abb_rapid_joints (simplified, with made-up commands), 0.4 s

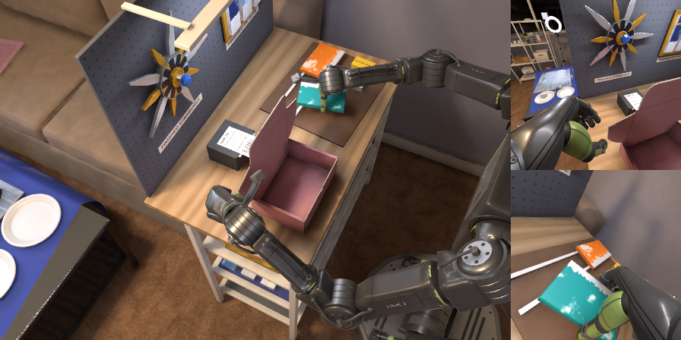R joints 66 27 -69 73 28 -104 107, 600 -271 79, 4 -4 -100, 33 -94 5, 89, tips 15 -5 125, 21 101 126, 4 98 126, -12 98 122, -27 93 108. L joints 45 24 0 88 48 -89 23, 603 249 219, 5 -55 -84, -100 -6 -2, 30, tips 15 -24 125, 21 -70 125, 4 -69 125, -12 -70 122, -27 -72 109. Torso joints 422. Base. Camera 212 681 1222, 32 -44 -84, -86 -51 -6
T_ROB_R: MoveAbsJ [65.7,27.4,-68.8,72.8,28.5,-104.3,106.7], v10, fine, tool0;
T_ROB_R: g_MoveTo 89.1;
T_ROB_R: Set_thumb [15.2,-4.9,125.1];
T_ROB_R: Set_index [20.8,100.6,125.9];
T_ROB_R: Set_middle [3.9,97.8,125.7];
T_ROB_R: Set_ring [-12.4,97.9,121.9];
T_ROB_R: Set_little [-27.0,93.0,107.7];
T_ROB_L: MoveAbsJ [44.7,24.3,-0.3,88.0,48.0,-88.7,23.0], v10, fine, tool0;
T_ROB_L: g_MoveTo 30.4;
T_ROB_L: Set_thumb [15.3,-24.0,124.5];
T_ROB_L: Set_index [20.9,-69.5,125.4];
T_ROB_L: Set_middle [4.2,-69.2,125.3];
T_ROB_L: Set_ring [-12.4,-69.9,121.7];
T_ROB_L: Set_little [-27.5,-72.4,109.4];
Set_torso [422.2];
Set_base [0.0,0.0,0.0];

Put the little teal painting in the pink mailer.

T_ROB_R: MoveAbsJ [63.3,35.8,-68.8,101.5,31.0,-110.7,101.8], v300, fine, tool0;
T_ROB_R: g_MoveTo 73.9;
T_ROB_R: Set_thumb [15.2,6.0,127.0];
T_ROB_R: Set_index [20.6,94.8,127.5];
T_ROB_R: Set_middle [4.0,94.1,126.1];
T_ROB_R: Set_ring [-12.3,96.3,122.0];
T_ROB_R: Set_little [-27.9,96.3,106.0];
T_ROB_L: MoveAbsJ [44.8,24.3,-0.4,87.8,47.9,-88.6,23.0], v10, fine, tool0;
T_ROB_L: g_MoveTo 30.0;
T_ROB_L: Set_thumb [15.2,-24.8,124.0];
T_ROB_L: Set_index [20.9,-69.4,125.1];
T_ROB_L: Set_middle [4.1,-68.8,124.9];
T_ROB_L: Set_little [-27.4,-72.3,109.4];
Set_base [0.0,0.3,0.0];
